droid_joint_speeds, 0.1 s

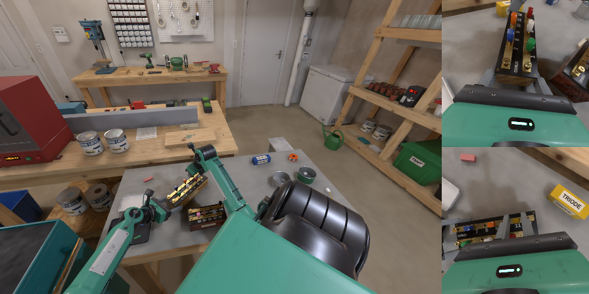R joints 10 17 23 103 21 -89 165, 575 -501 87, 50 -3 -86, -5 -100 1, 25. L joints 49 -15 -75 42 -78 36 -71, 561 -346 27, -4 -86 -50, -100 5 -1, 75. Torso joints 782. Camera 105 -75 727, 45 -66 -61, -82 -57 0

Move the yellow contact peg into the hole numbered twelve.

[0.00, -0.01, 0.00, -0.01, 0.00, 0.00, 0.00, 1.00, 0.00, 0.00, 0.00, 0.00, 0.00, 0.00, 0.00, 0.50, -0.001]
